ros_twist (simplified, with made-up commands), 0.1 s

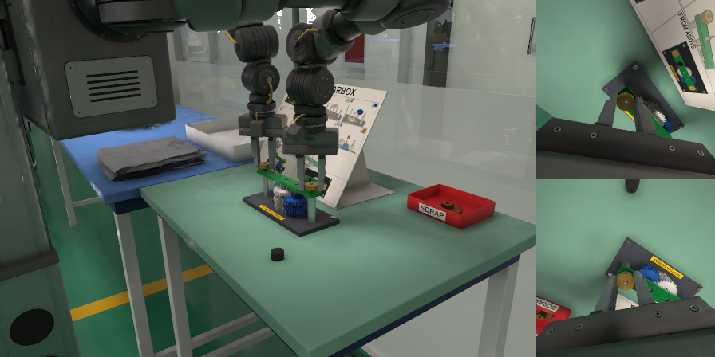R 438 -139 898, 0 0 -100, -64 77 0, 28. L 455 50 900, 0 0 -100, 53 -85 0, 29. Base. Camera -143 -775 1220, 56 76 -33, 80 -60 -5

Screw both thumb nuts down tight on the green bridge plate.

right_twist: {linear: {x: 0.000, y: 0.000, z: 0.000}, angular: {x: 0.00, y: -0.01, z: -0.46}}
right_gripper: {position: 0.038}
left_twist: {linear: {x: 0.000, y: 0.001, z: -0.003}, angular: {x: -0.02, y: 0.02, z: -0.47}}
left_gripper: {position: 0.044}
cmd_vel: {linear: {x: 0.000, y: 0.000}, angular: {z: 0.00}}
